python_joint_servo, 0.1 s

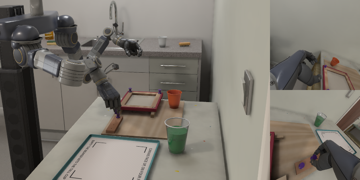R joints 28 83 -104 115 45 -101 137, 435 -114 75, 12 12 -99, 71 -71 0, 0, tips 15 37 124, 16 59 125, 7 44 67, -10 40 60, -21 39 54. L joints 78 36 -21 104 76 -96 27, 422 391 228, 35 -75 -56, -91 -42 -1, 42, tips 15 -18 124, 24 -75 126, 6 -75 125, -10 -40 66, -21 -39 59. Torso joints 533. Base. Camera 806 -1499 646, -19 93 -31, 98 19 -2
right.servo_j([0.485, 1.444, -1.812, 2.015, 0.783, -1.771, 2.397])
right.gripper.move(0.000)
right.move_thumb(0.015, 0.037, 0.124)
right.move_index(0.016, 0.059, 0.125)
right.move_middle(0.007, 0.044, 0.067)
right.move_ring(-0.010, 0.040, 0.060)
right.move_little(-0.021, 0.039, 0.054)
left.servo_j([1.358, 0.624, -0.363, 1.820, 1.327, -1.683, 0.474])
left.gripper.move(0.042)
left.move_thumb(0.015, -0.018, 0.124)
left.move_index(0.024, -0.075, 0.126)
left.move_middle(0.006, -0.075, 0.125)
left.move_ring(-0.010, -0.040, 0.066)
left.move_little(-0.021, -0.039, 0.059)
torso.move(0.533)
base.move(0.000, 0.000, 0.000)

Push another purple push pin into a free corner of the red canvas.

right.servo_j([0.448, 1.492, -1.742, 1.971, 0.847, -1.776, 2.342])
right.move_thumb(0.016, 0.047, 0.121)
right.move_index(0.018, 0.049, 0.122)
right.move_middle(0.007, 0.044, 0.066)
right.move_ring(-0.010, 0.040, 0.058)
right.move_little(-0.021, 0.039, 0.052)
left.move_middle(0.006, -0.076, 0.125)
